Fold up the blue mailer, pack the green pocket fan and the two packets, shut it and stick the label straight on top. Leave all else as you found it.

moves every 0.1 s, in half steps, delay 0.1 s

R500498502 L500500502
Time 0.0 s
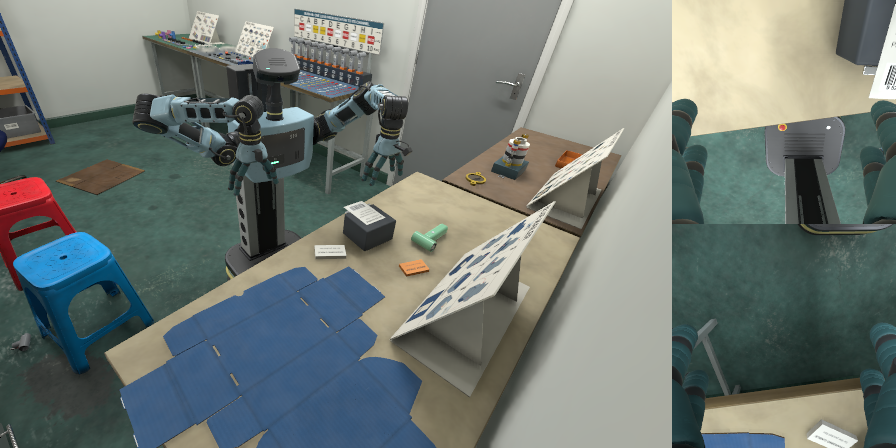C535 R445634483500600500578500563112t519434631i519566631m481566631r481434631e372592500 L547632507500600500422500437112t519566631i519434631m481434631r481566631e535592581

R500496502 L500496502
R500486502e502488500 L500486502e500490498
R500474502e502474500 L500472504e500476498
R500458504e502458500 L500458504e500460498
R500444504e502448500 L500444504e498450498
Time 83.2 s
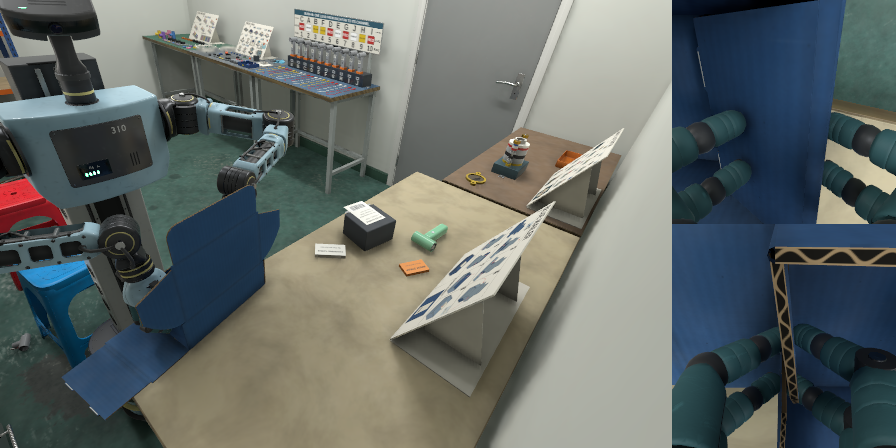C535 R418660370521597488550500587000t517498629i519513631m481506626r481491627e336599348 L445656416493599489552513584041t519528612i519471614m481471613r481529613e462596498

L504534508510500495500t500496498i500507497m500506497r500493497
L503528510508500494500i500505497m500505497r500495497
L505526514506500496500t500497498m500503498
L505522514506500496500i500503499m500502499r500497499
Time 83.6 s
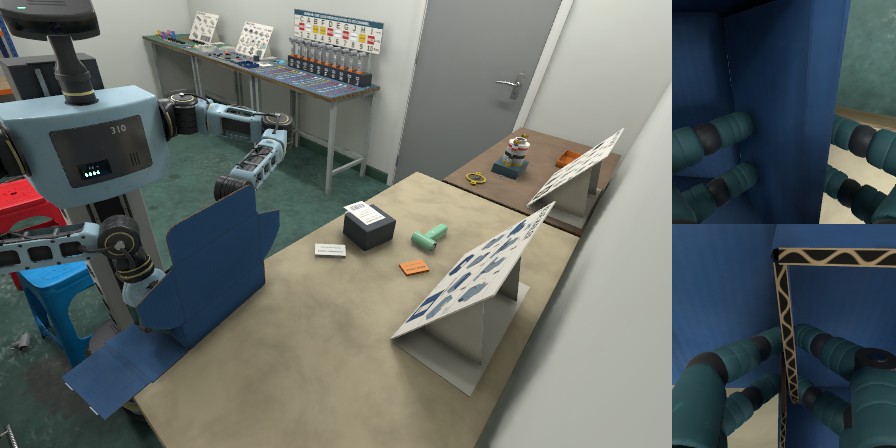C535 R418660370521597488550499587000t517498629i519513631m481506626r481491627e336599348 L446661417497600495553506585033t519525611i519475611m481476611r481525611e462597495

L507518514506500496500t500497498i500504497m500504497r500495497
L507514512506500496500i500504497m500504497r500496497
L505510512t500494497i500507496m500507496r500493496
L504506508t500494497i500507496m500507496r500494496
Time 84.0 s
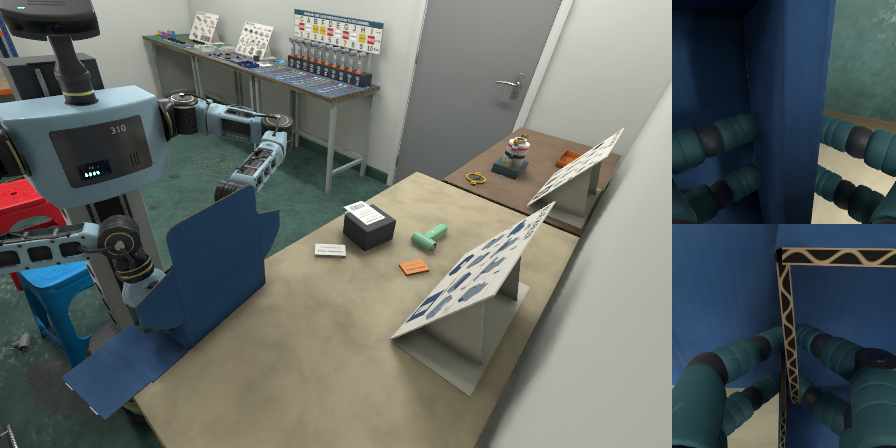C535 R418660370521597488550499587000t517498629i519513631m481506626r481491627e336599348 L447663419498600498553503585027t519522609i519479609m481479608r481520609e462598495

Lt500495498i500506497m500506497r500494497
Lt500496498i500506497m500506497r500494497
L500500502m500506498
Li500506498r500494497
Lt500496498i500507497m500507497r500493496
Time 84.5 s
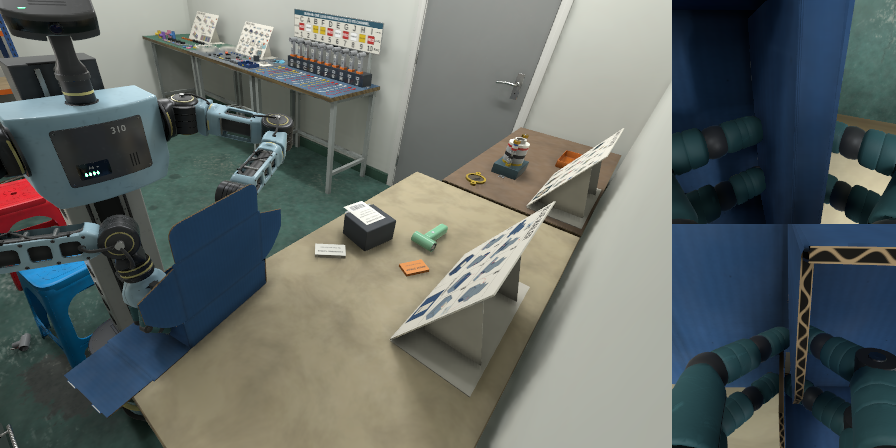C535 R418660370521597488550499587000t517498629i519513631m481506626r481491627e336599348 L448664420499600499553502585019t519518607i519482607m481482607r481517607e462598495

hold
Li500508496m500508496r500492496
Lt500495498r500491495
L500500504t500495497i500509495m500509495
L500502506502500498500t500494497r500490494
L500502508t500494496i500510494m500510494r500490493
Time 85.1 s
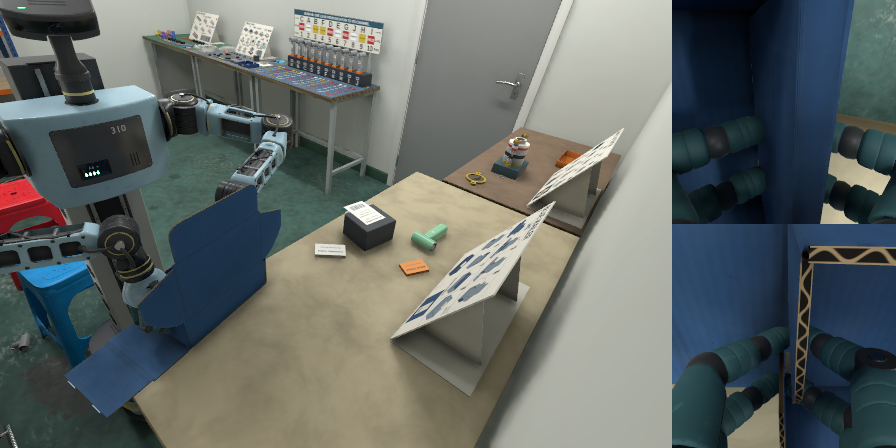C535 R418660370521597488550499587000t517498629i519513631m481506626r481491627e336599348 L448664420499600498553502585018t519517607i519483607m481483607r481517607e462598495

hold
L500502506502500498500t500494496i500511494m500511494r500489493
hold
Lt500494496i500510494m500510494r500489492
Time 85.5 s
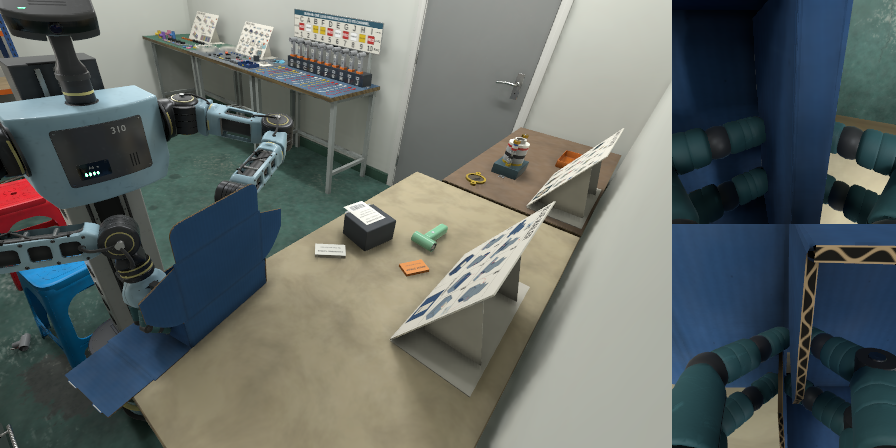C535 R418660370521597488550499587000t517498629i519513631m481506626r481491627e336599348 L448664420500600499553501585015t519516607i519485606m481485606r481516607e462598495

Lt500494496r500489492
Li500507496m500507496
Lr500491494
Li500505498
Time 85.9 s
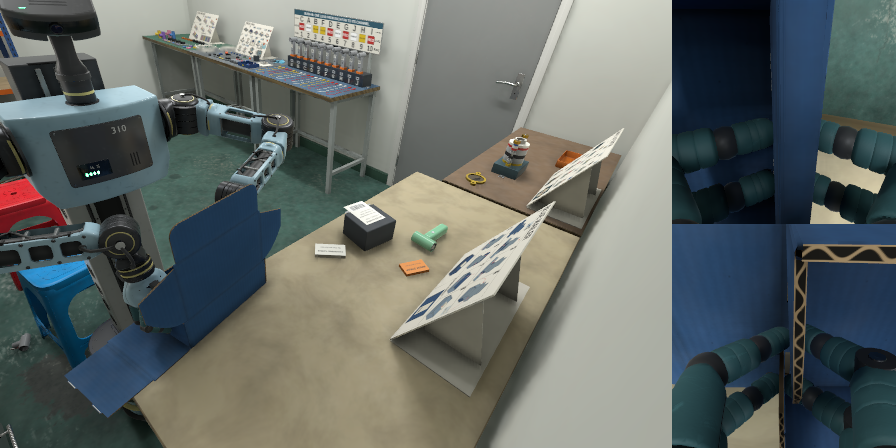C535 R418660370521597488550500587000t517498629i519513631m481506626r481491627e336599348 L448664421500600500553500585008t519513606i519489604m481489604r481513605e462598495

Li500504498m500504498
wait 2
Rt501497501i500496499m500495498r500505498
Rt501486505i500506503m500506504r500495504
Rt501468507i500526505m500528509r500473508
Rt500452504i500545502m500545508r500457507
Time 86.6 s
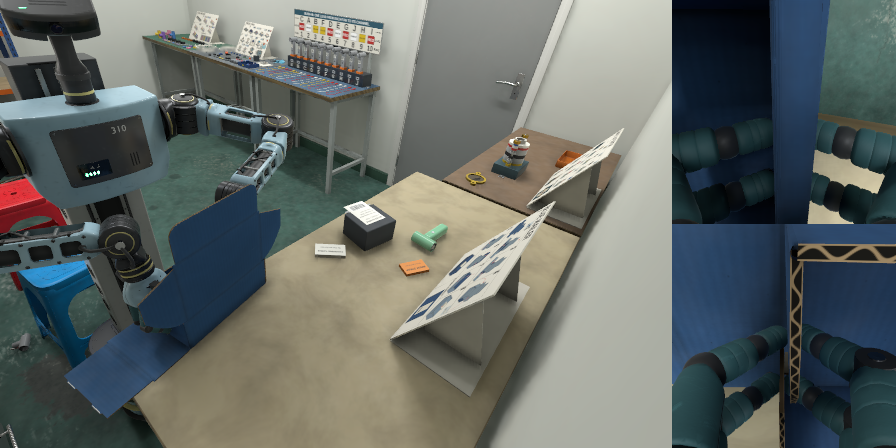C535 R418660370521597488550500587003t518493630i519513631m481507627r481490627e336599348 L448664421500600500553500585008t519513606i519489604m481489604r481513605e462598495

Rt500453498i500547497m500548502r500454501 Lt500493496i500509495m500509495r500490494
R498498502t500467495m500538497r500464497
Lr500490495
L498500502t500494497m500509495r500490494
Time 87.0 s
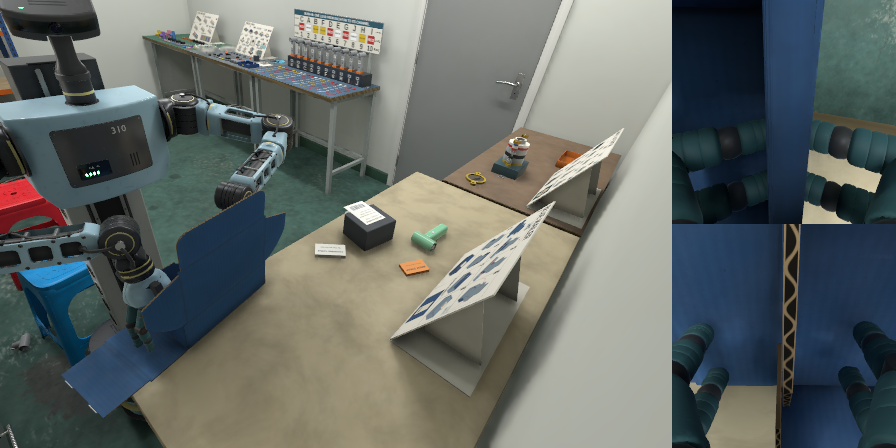C535 R418660370521597488550499587103t518440633i519559633m481555634r481444634e336599348 L448664420500600500553500585004t519511605i519491604m481490604r481510605e462598495

Lm500509494
R498486500r500498499
R498450500 L498496502i500509494
R498410500 L498494502
